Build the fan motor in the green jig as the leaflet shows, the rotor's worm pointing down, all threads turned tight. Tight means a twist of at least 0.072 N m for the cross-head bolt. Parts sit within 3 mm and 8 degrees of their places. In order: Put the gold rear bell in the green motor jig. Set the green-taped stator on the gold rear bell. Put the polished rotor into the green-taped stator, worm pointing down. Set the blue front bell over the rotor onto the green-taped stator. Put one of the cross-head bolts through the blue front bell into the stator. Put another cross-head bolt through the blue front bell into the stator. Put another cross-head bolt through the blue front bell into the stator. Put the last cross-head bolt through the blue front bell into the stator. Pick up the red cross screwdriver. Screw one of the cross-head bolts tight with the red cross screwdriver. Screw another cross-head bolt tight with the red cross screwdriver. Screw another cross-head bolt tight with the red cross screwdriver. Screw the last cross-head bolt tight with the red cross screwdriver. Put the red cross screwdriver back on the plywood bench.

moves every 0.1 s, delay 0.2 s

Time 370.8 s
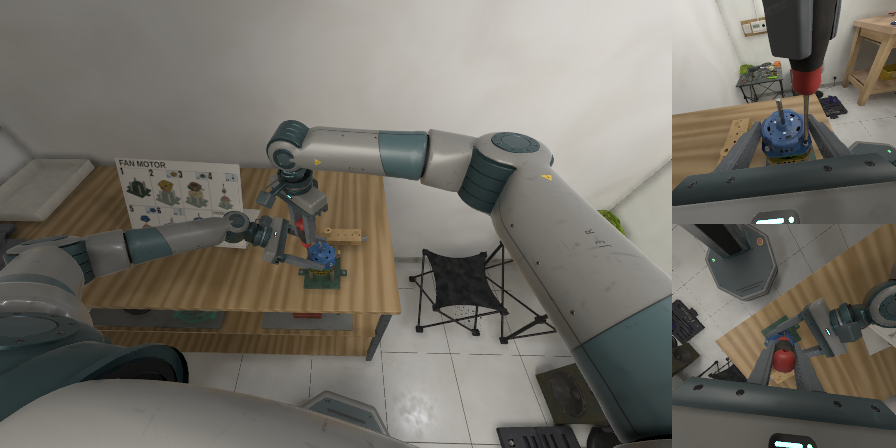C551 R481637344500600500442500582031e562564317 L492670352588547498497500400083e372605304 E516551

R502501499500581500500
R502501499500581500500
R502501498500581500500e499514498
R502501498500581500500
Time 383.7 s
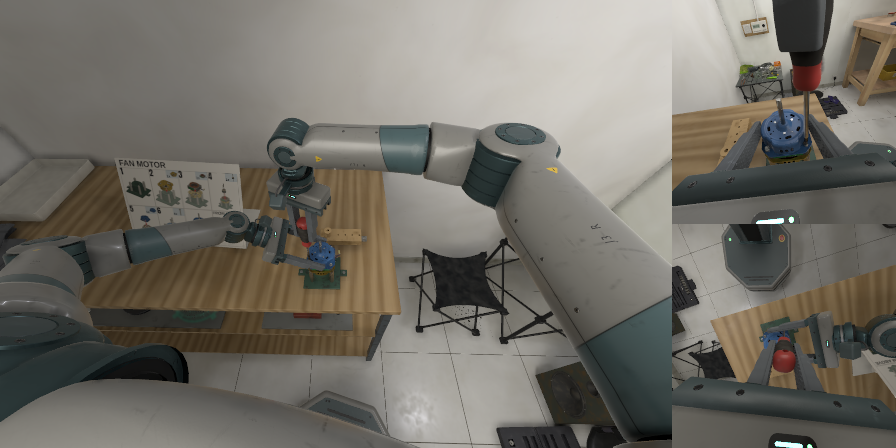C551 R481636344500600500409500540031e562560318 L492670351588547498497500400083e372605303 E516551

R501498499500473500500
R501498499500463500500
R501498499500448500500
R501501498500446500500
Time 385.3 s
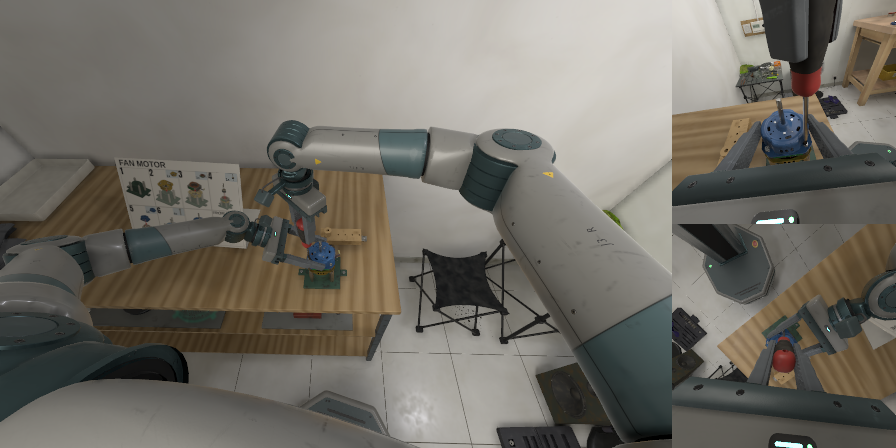C551 R481637344500600500441500581031e562562318 L492670352588547498497500400083e372605304 E516551

R501501498500529500500
R501501498500528500500
R501501498500528500500
R501501498500528500500
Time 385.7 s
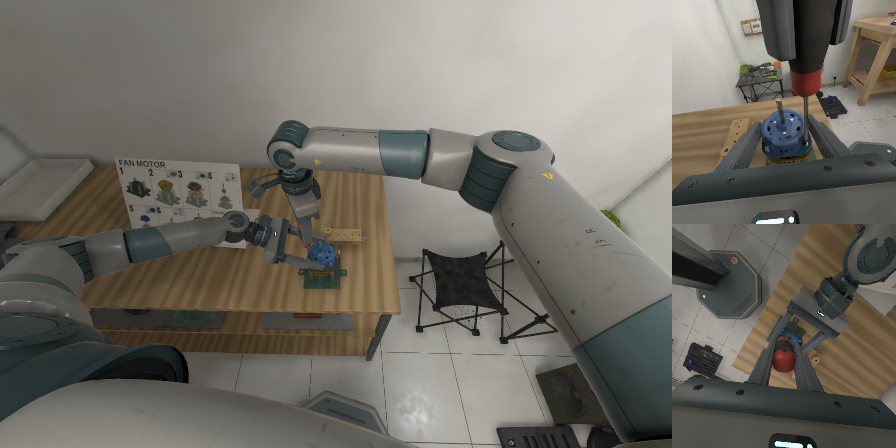C551 R481637344500600500465500594031e562563318 L492670351588547498497500400083e372605303 E516551

R501501498500528500500
R501501498500528500500
R501501498500528500500
R501501499499529500500
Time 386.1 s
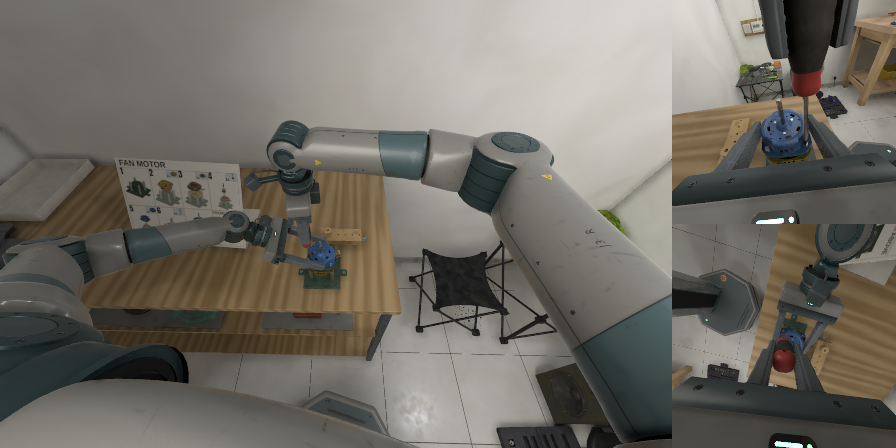C551 R481637344500600501497499600031e562563318 L492670351588547498497500400083e372605303 E516551

R502501499499541500500
R502501499499556501500
R502501498500569500500e500513498
R502501498500577500500
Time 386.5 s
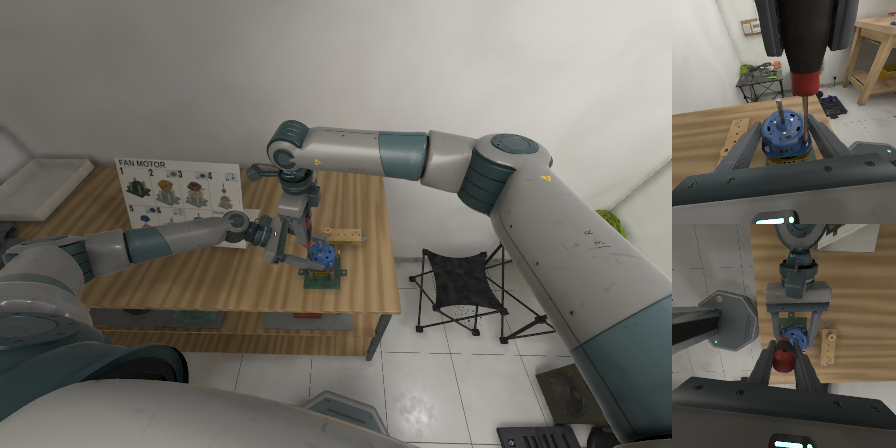C551 R481637344500600500534500594031e562564317 L492670351588547498497500400083e372605303 E516551

R501502498500580500500
R501502498500581500500
R501502498500582500500
R501502497500582501500
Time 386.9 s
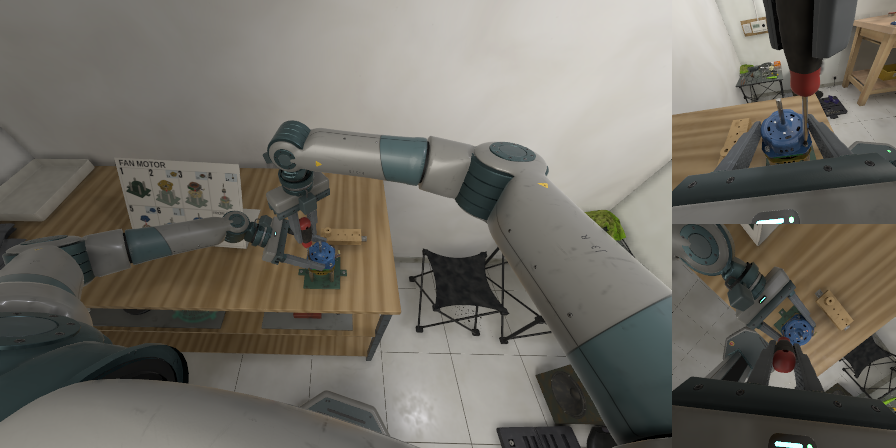C551 R481637344500600500586499551031e562567317 L492670351588547498497500400083e372605303 E516551

R502501497500582501500
R502502497500582501500
R501502498500582501500
R501501498499582501500
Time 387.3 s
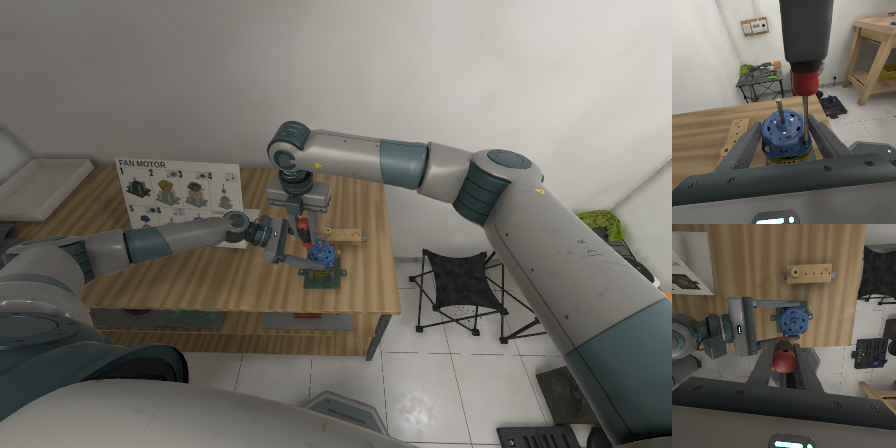C551 R481637344500600501591500460031e562571317 L492670351588547498497500400083e372605304 E516551

R501501498499575501500
R501501498500554501500
hold
hold
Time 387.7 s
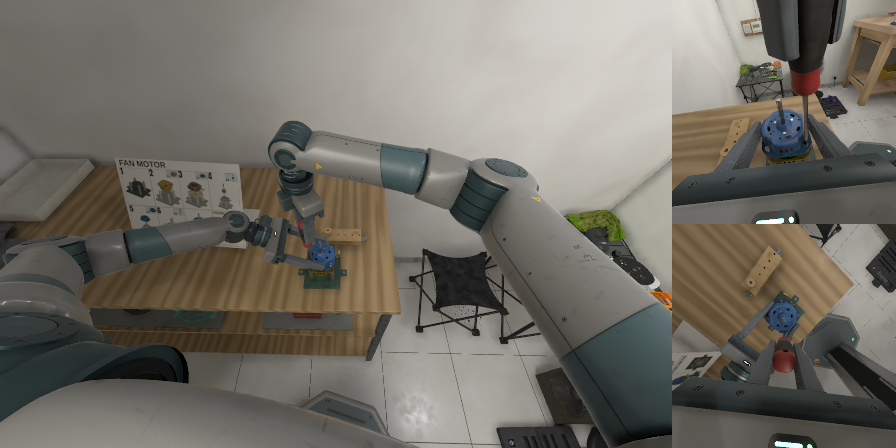C551 R481637344500600500537500407031e562574316 L492670351588547498497500400083e372605303 E516551

hold
hold
hold
R500498498500502500500
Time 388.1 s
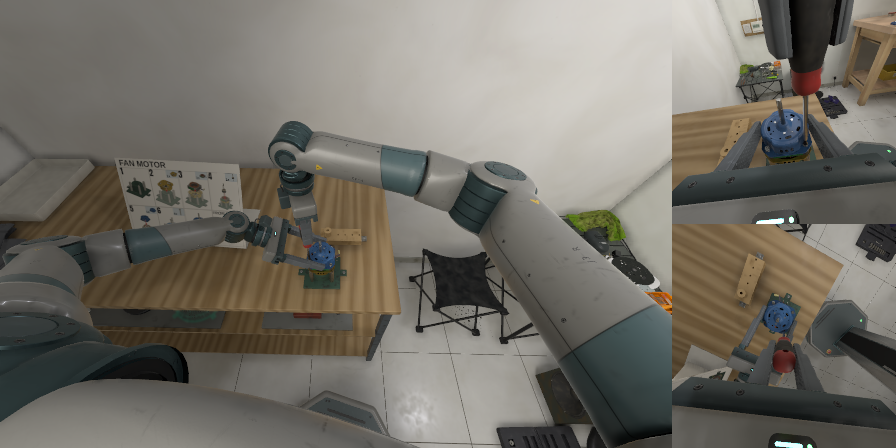C551 R481637344500600500526500404031e562575316 L492670351588547498497500400083e372605303 E516551

R500495498500500500500
R500494498500480500500e501483503
R500494499499456501500e502477504
R501496499499435501500
R501497500499425500500
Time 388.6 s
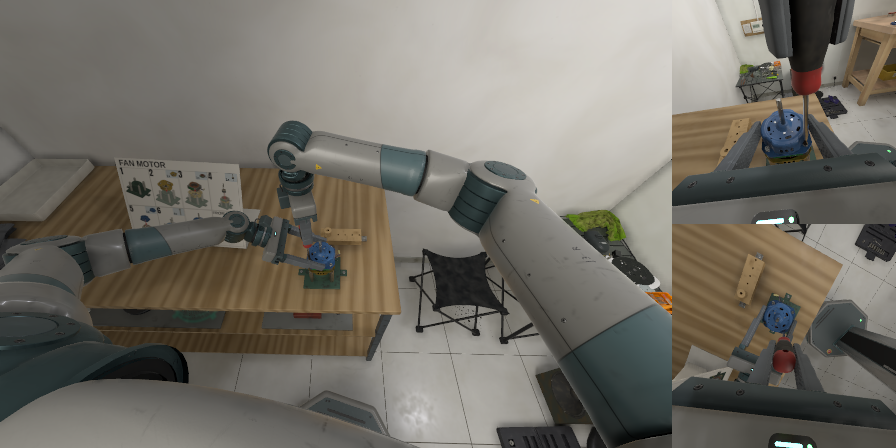C551 R481636344501600500528500404031e562574316 L492670351588547498497500400083e372605303 E516551

R501498499500421500500
R501498499501420500500
R500499499500419501500
R500499499500419501500
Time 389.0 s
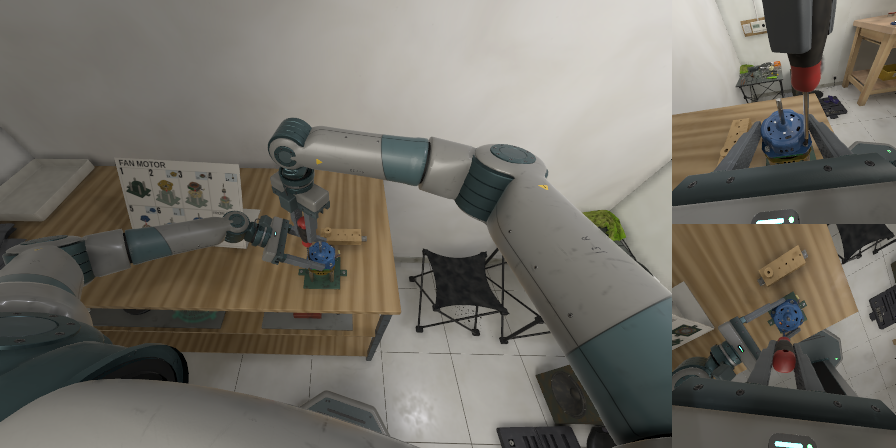C551 R481636344500600499589499454031e562567317 L492670351588547498497500400083e372605303 E516551

R500499499500419500500
R500499498500420500500e498498500
R500499498500420500500e497501500
R500498498500420500500
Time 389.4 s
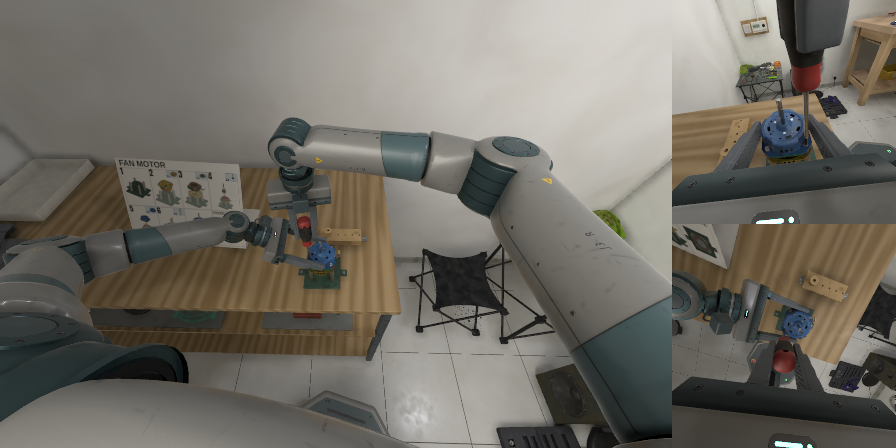C551 R481636344500600500593500536031e562564317 L492670351588547498497500400083e372605303 E516551

R500498498500420500500
R500498498500419500500
R501499498500419500500
R501499498500418500500
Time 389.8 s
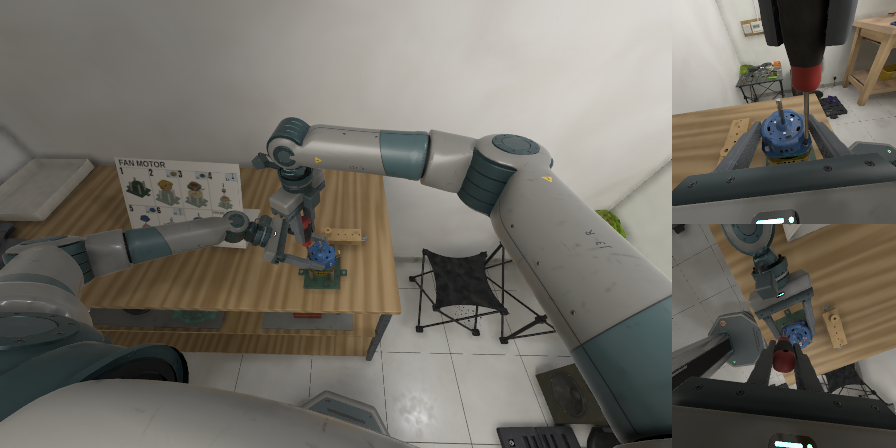C551 R481635344500600500546500589031e562564317 L492670351588547498497500400083e372605303 E516551

R501499498500422501500
R501499498500435500500
R501499498500451500500
R501499498500463500500
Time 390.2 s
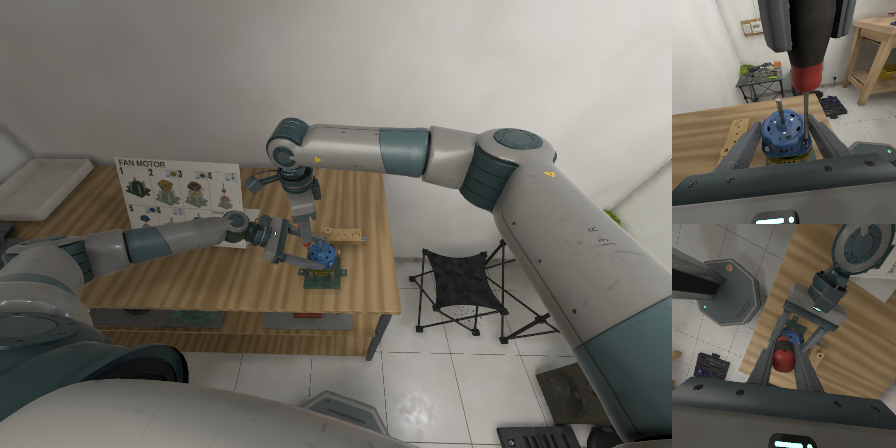C551 R481635344500600500455500590031e562561318 L492670351588547498497500400083e372605303 E516551

R501498498500470500500
R501498498500472500500
R501498498500473500500
R501499498500473500500
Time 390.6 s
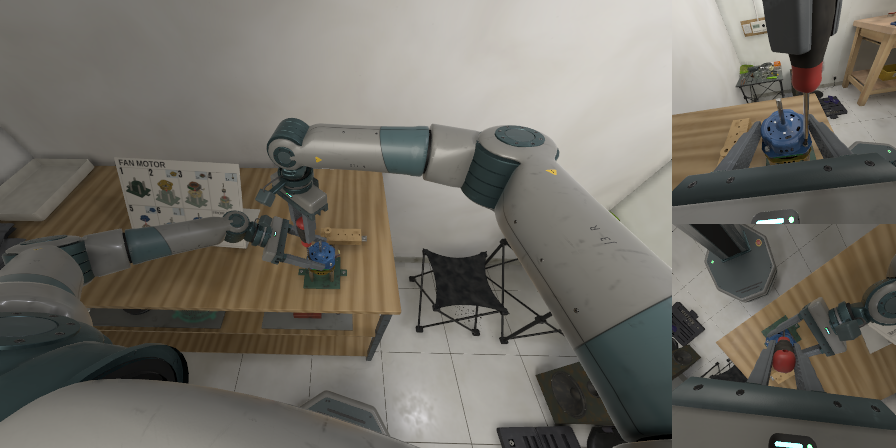C551 R481635344500600500423500564031e562561318 L492670351588547498497500400083e371605303 E516551

R501499499500473500500
R501499499500473500500
R501499499500473500500
R501498498500473500500
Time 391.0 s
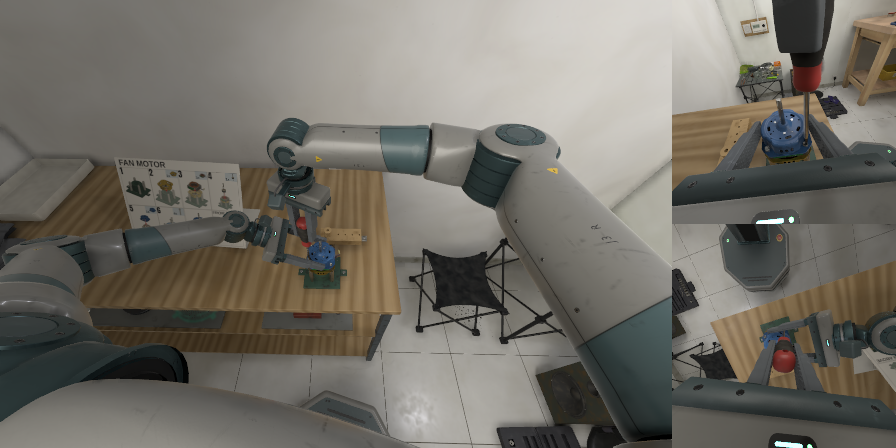C551 R481635344500600500410500543031e562560318 L492670351588547498497500400083e371605303 E516551

R501498498500473500500
R501498498500465500500
R501499498500450500500
R501501498500446500500
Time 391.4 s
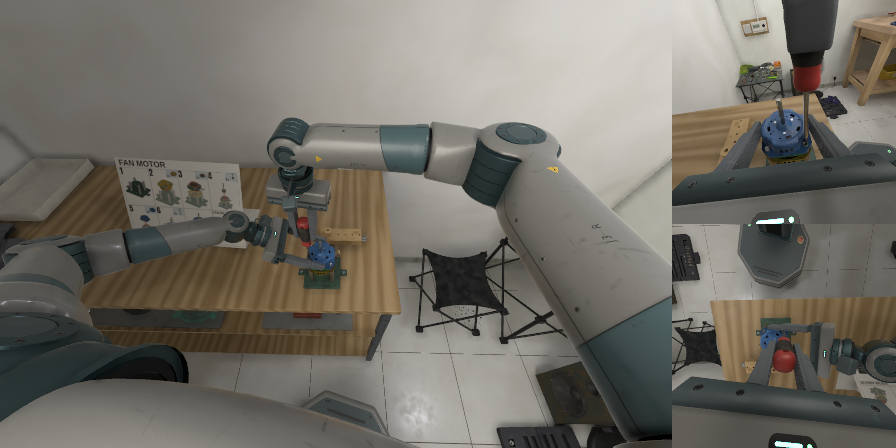C551 R481635344500600500401500512031e562560318 L492670351588547498497500400083e372605303 E516551

R501504498500458500500
R501506498500486500500
R501505499500522500500
R500503498500551500500
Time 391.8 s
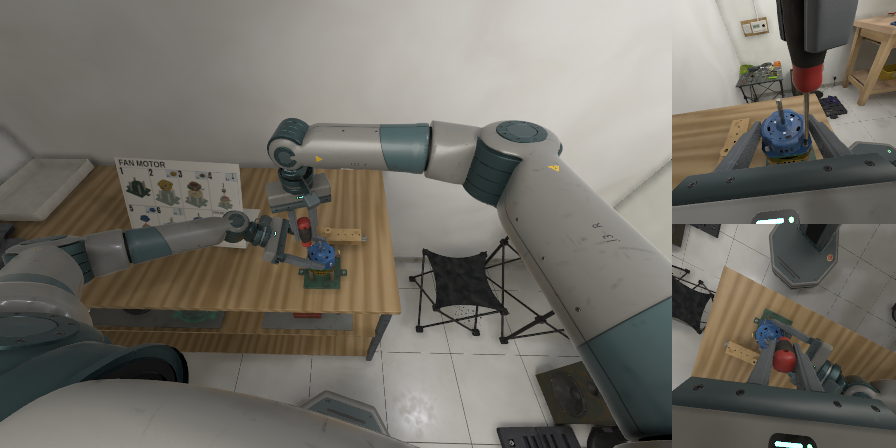C551 R481636344500600500407500464031e562560318 L492670351588547498497500400083e371605303 E516551

R500502499500570500500e498510499
R500502499500578500500
R501502499500581500500
R501501499500578500500
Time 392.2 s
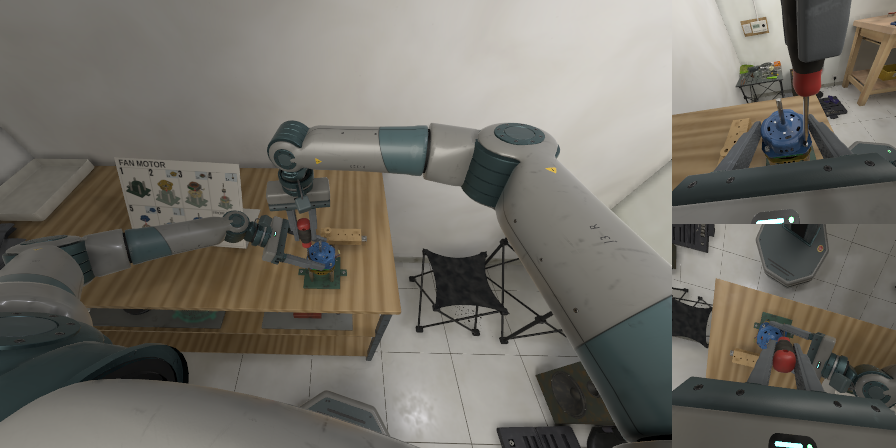C551 R481637344500600500400500500031e562560318 L492670351588547498497500400083e372605303 E516551

R501502499500565500500
R501502498500550500500
R501501498500538500500
R501501498500531500500
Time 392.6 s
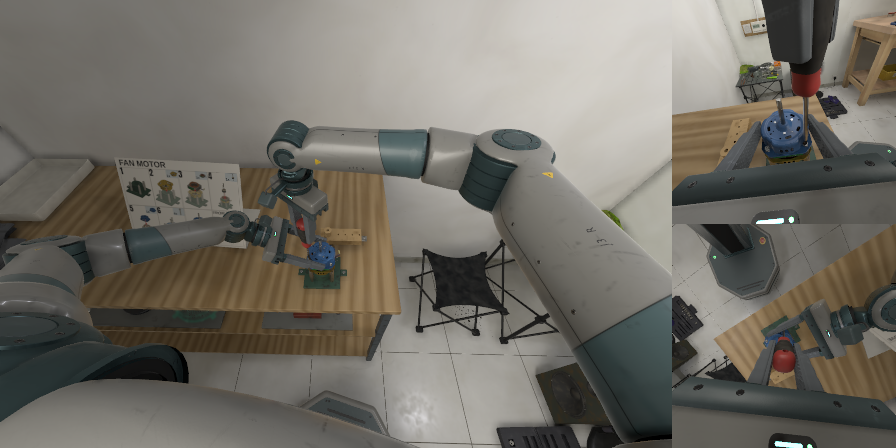C551 R481637344500600500435500576031e562563318 L492670351588547498497500400083e372605304 E516551

R501502498500529500500
R501502498500528500500
R501502498500528500500
R501501498500528500500
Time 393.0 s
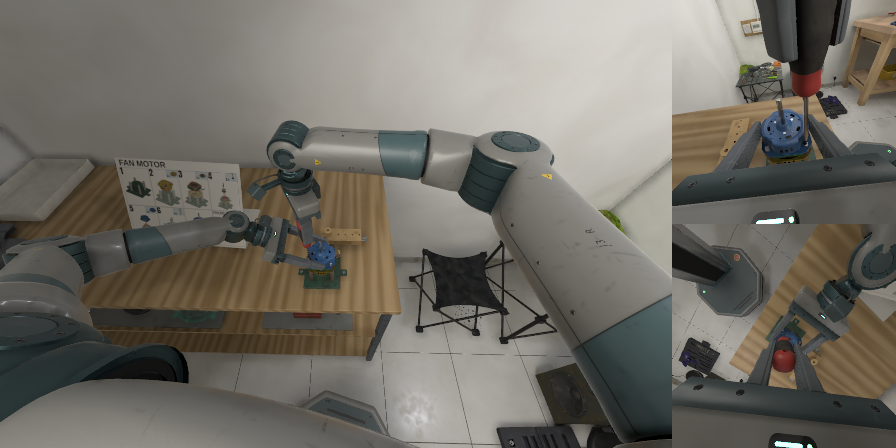C551 R481637344500600500460500592031e562563318 L492670351588547498497500400083e372605303 E516551

R502501498499528500500
R502501499499527500500
R502501498499527500500
R501501498500527500500
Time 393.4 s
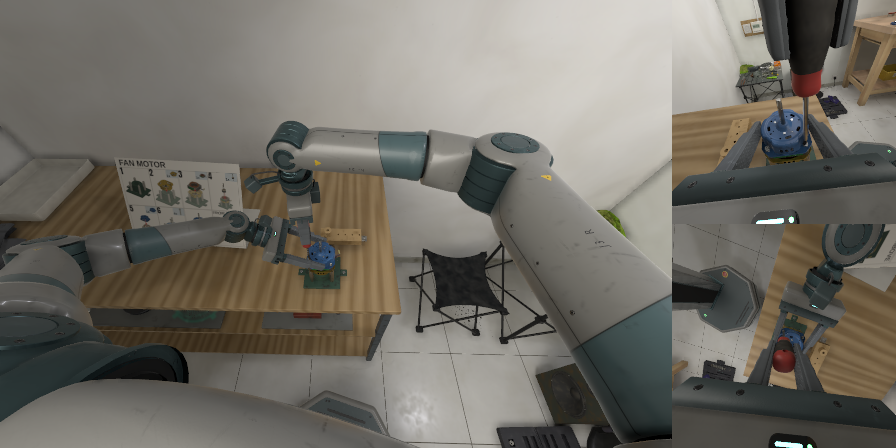C551 R481637344500600500491500600031e562564318 L492670351588547498497500400083e372605304 E516551

R501501498500536500500
R501502498500551500500
R502502498499566500500
R502502498499574500500
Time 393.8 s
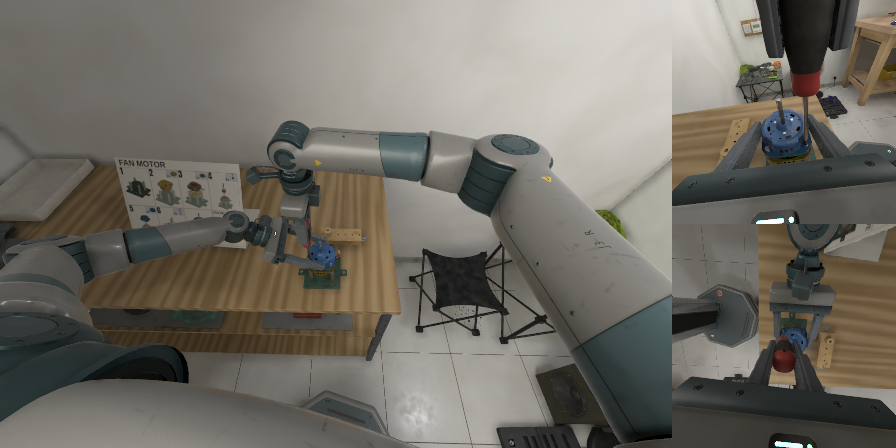C551 R481637344500600501522499598031e562564317 L492670351588547498497500400083e372605303 E516551

R502502498499578500500
R502502498500579500500
R502502498500581500500
R502502497500581500500
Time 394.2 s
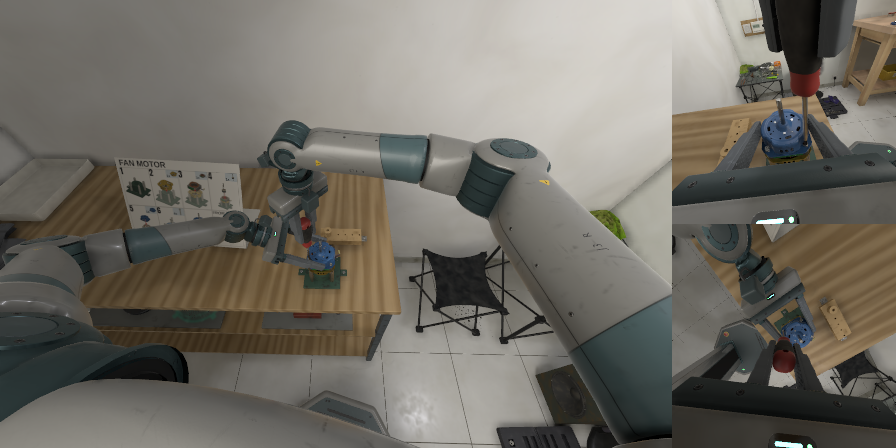C551 R481637344500600500582500557031e562566317 L492670351588547498497500400083e372605303 E516551

R501502498499582501500
R501502497500582501500
R501502497500582501500
R501502497500582501500
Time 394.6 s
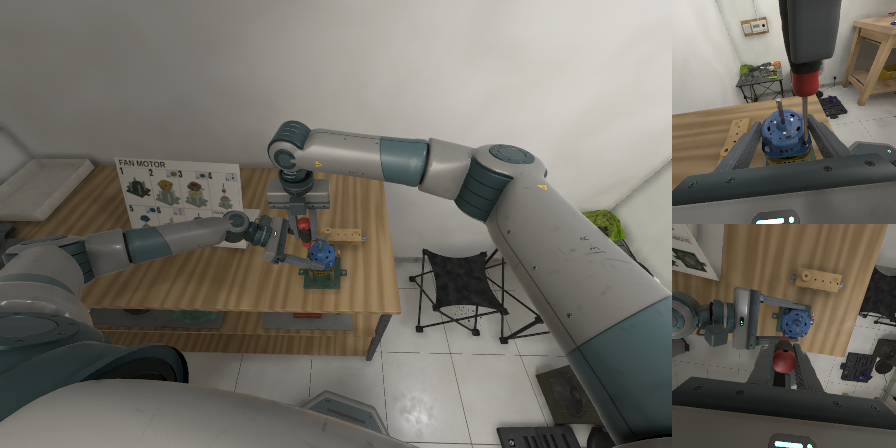C551 R481637344500600500599500488031e562568317 L492670351588547498497500400083e372605304 E516551

R501502498499581501500
R501502498499564501500
hold
R500501498500520501500
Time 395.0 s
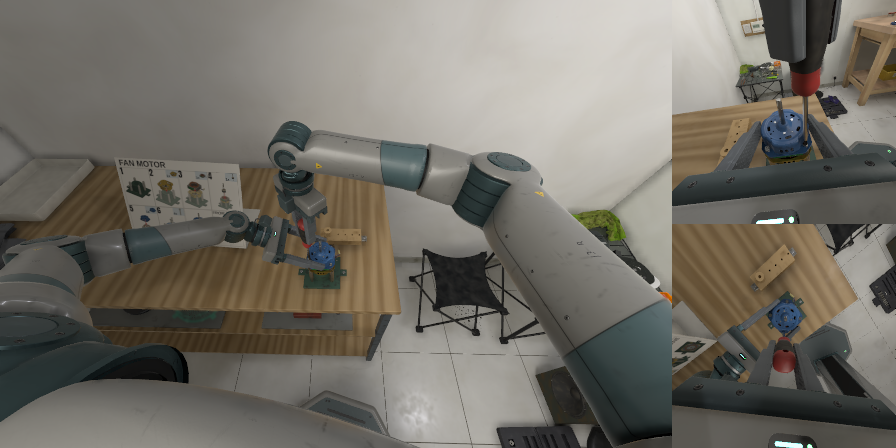C551 R481637344501600501558500418031e562571316 L492670351588547498497500400083e371605304 E516551

hold
hold
hold
hold
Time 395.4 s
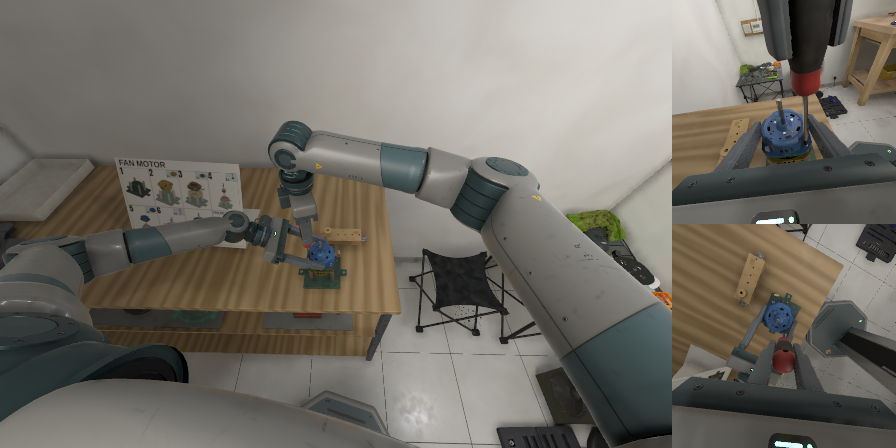C551 R481637344500600500526500404031e562573316 L492670351588547498497500400083e371605304 E516551

R500498498500502501500
R500495498500499501500
R500494498500480501500
R500494499499456501500
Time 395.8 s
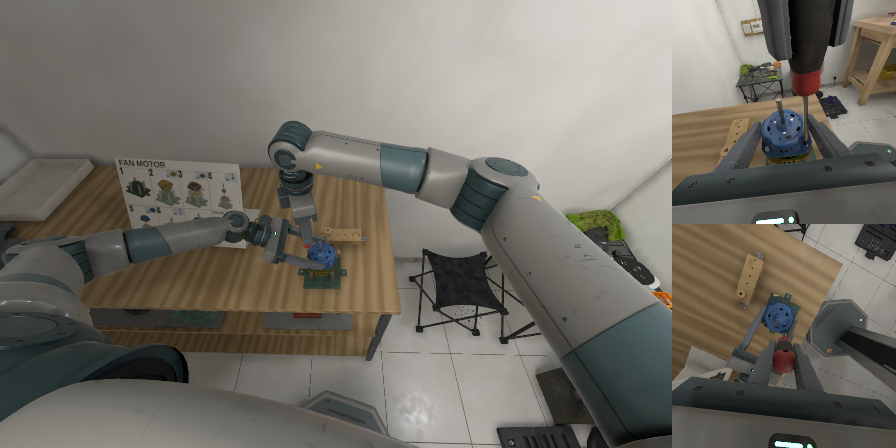C551 R481637344500600500525500403031e562573316 L492670351588547498497500400083e371605303 E516551

R501496499500435500500
R502498500500425500500
R501498499500421500500
R500498499500420500500
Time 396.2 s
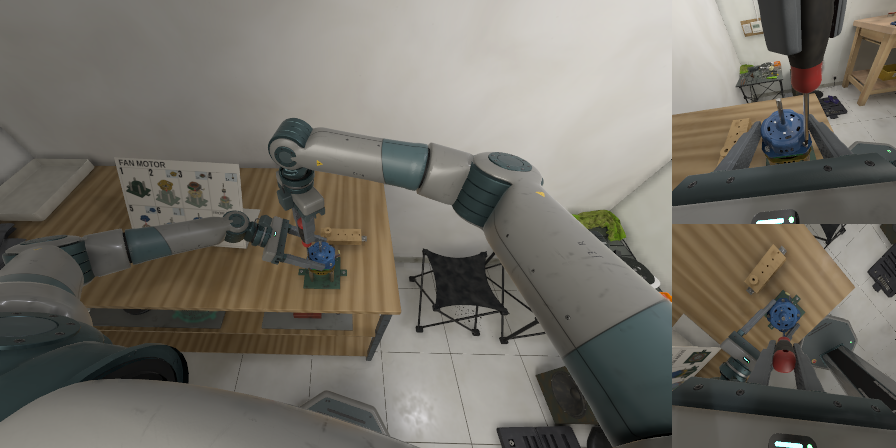C551 R481636344500600500571500429031e562570317 L492670351588547498497500400083e372605303 E516551

R500498499500419500500
R500499499500418500500
R500499498500418501500
R500499498500418501500
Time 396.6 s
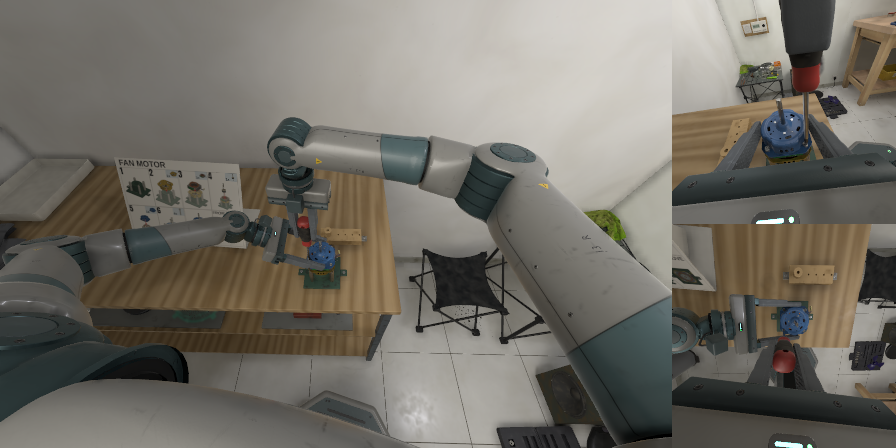C551 R481636344500600500600500505031e562567317 L492670351588547498497500400083e372605303 E516551

R501498498500419501500
R501498498500419500500
R500499498500419500500
R500499498500418500500
